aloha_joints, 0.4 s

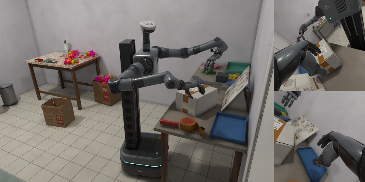R joints -51 67 51 139 98 -32 -13, 448 -369 243, 45 21 -87, 79 37 49, 52, tips 17 12 123, 27 81 125, 6 81 124, -16 81 121. L joints 70 43 -35 73 123 -108 -72, 562 106 266, -13 -17 -98, 59 78 -21, 66, tips 17 -5 124, 27 -88 125, 6 -88 125, -16 -88 121. Torso joints 583. Base. Camera 383 -1630 820, -24 88 -40, 97 24 -5
[1.216, 0.751, -0.616, 1.269, 2.140, -1.880, -1.258, 0.69, 0.017, -0.005, 0.124, 0.027, -0.088, 0.125, 0.006, -0.088, 0.125, -0.016, -0.088, 0.121, -0.888, 1.172, 0.884, 2.421, 1.708, -0.567, -0.234, 0.54, 0.017, 0.012, 0.123, 0.027, 0.081, 0.125, 0.006, 0.081, 0.124, -0.016, 0.081, 0.121, 0.583, 0.000, 0.000, 0.000]

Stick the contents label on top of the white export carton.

done
